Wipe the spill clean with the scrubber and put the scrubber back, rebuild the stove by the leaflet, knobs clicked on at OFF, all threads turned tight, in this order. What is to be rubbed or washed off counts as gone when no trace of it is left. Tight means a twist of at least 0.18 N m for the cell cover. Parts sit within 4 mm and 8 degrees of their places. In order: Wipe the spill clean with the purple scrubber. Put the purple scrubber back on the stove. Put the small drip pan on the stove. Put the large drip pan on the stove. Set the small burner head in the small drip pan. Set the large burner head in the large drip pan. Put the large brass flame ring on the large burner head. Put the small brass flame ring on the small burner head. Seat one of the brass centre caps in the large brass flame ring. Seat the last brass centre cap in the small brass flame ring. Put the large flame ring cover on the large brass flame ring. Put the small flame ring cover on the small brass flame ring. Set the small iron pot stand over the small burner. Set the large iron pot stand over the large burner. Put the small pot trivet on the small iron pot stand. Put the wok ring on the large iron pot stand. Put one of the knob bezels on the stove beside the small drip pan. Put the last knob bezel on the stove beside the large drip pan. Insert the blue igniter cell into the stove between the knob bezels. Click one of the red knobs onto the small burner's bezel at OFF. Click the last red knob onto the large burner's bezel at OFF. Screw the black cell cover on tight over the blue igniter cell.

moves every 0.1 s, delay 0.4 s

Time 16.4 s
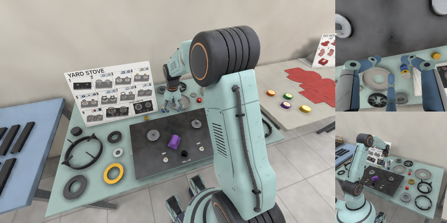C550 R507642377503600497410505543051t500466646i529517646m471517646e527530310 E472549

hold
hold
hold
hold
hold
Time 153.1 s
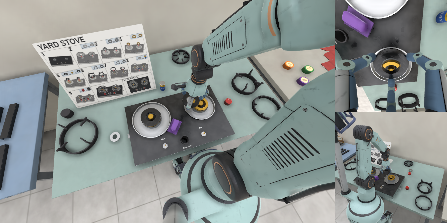C566 R531630324499600500535501594077t500453646i540523647m460523647e546503267 E483566

R502511501
hold
hold
hold
hold
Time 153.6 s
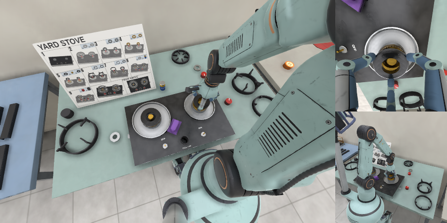C566 R543637326500600500535501594077t500453646i539523647m460522647e546505273 E483566

Ri486493497m515493497
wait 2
R500500501
R501502502501500501500
R501504502
R500505501
R499505500
R500505499
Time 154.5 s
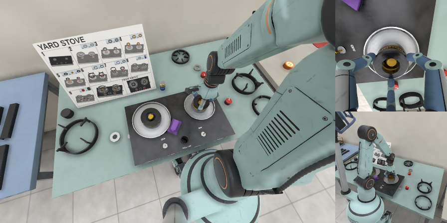C566 R543638326500600500535500594077t500453646i539523647m460523647e546505275 E483566

R500505500
R500505500
R500505500
R500505500
hold
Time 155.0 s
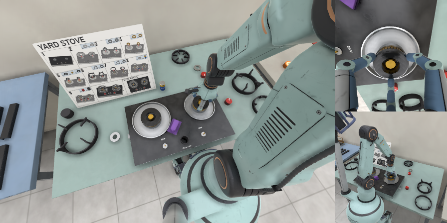C566 R543641327499600501535500594077t500453646i539523647m460523647e546506277 E483566

R500499500
hold
hold
hold
hold
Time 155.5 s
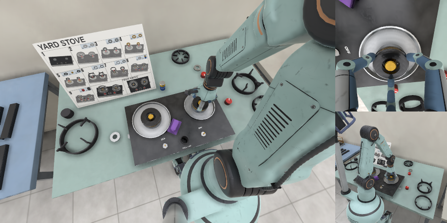C566 R543643327499600501535500594076t500453646i540523646m460523646e546507280 E483566

hold
Rt500508499i487493498m513494498
Rt500494502i502501502m499502502
Rt500469499i522513500m478514500
Rt500447487i543525491m452528488
R500501500t500448480i545526486m454526485
Rt500467482i533519484m468518484
Ri519511487m483509488
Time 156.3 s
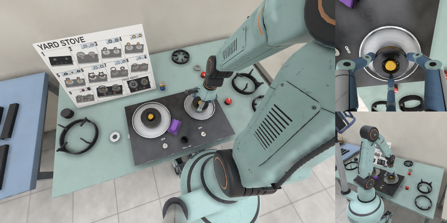C566 R543642327499600501535500594081t500450648i541523647m459524647e546507279 E483566

Rt500491493i511506492m491505493
Rt500494494
Ri502501498
hold
R500495500t500509507i490495506m509495506
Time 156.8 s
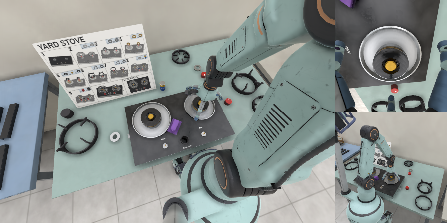C566 R543643327499600501535500594142t500394631i592553632m408553631e546507279 E483566

R501484500t500512510i489494508m511494508
R507476503500499500500i489494508m510494507
R520476511t500506504i496498502
R533481519500498500500t500505503i496497503m504497503
R540491524t500503502i496497503m505497503
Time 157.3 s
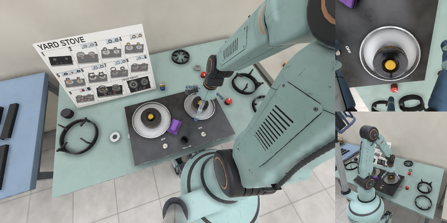C566 R543641327499600501535500594142t500395631i591552632m409553632e546506278 E483566

R544499525500498499500t500501501i499499501m502499502
R545502525500498499500t500501501i497498502m504498503
R545503526500498499500i500500501m500501500
R545503526500498499500
R545503526500498499500i501501500m499501499
